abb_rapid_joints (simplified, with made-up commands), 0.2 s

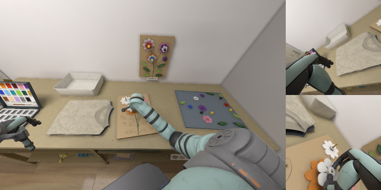R joints 23 15 -13 104 29 -102 66, 516 -210 49, 3 -1 -100, 97 -23 3, 8, tips 15 22 91, 15 48 92, 6 37 54. L joints 42 47 -16 136 105 -149 116, 419 207 253, 0 0 -100, -100 0 0, 81, tips 13 10 103, 18 -89 104, 3 -90 105. Torso joints 276. Base. Head -30 40. Camera 114 -42 607, 60 -38 -70, -50 -87 5
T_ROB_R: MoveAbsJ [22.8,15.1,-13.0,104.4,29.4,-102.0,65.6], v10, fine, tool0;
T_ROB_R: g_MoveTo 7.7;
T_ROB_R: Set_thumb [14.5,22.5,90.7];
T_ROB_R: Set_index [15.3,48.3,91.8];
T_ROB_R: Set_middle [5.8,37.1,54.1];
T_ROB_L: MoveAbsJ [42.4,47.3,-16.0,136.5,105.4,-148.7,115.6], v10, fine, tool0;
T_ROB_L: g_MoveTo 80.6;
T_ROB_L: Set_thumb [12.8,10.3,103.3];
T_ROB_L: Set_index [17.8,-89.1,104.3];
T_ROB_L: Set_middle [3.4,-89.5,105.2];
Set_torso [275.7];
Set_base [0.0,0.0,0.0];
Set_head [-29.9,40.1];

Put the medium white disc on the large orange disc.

T_ROB_R: MoveAbsJ [22.2,15.4,-14.0,102.7,27.6,-99.1,65.7], v80, fine, tool0;
T_ROB_R: g_MoveTo 0.0;
T_ROB_R: Set_thumb [13.9,24.0,89.7];
T_ROB_R: Set_index [16.3,42.7,88.6];
T_ROB_R: Set_middle [5.8,37.2,54.0];
Set_base [0.1,0.1,0.0];
